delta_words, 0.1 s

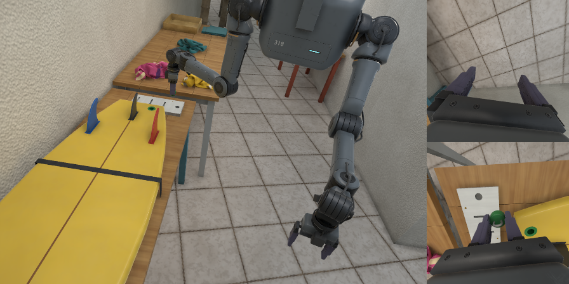R -139 728 1367, 0 100 0, 4 0 -100, 32. L 389 720 440, 0 100 0, 94 0 -34, 94. Base. Camera 855, 8 61 79, 99 -13 0

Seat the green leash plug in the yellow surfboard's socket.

R left 40 near 37 cw 6 close 31
